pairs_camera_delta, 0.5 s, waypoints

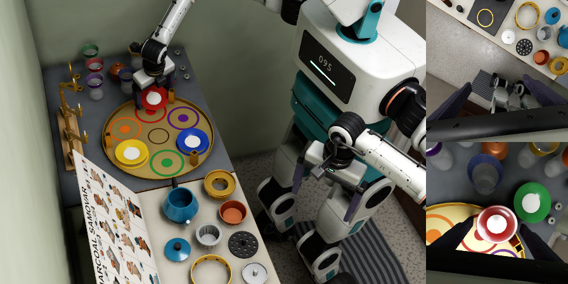R -197 -153 1846, -10 43 90, 78 -53 33, 116. L 262 143 1331, -5 65 76, -83 -45 32, 128. Base. Camera 1352, 5 -64 -76

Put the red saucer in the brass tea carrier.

R: position x=-1 y=+1 z=+0 grip=-25 | base forward=+0 left=+0 turn_left=+0.0
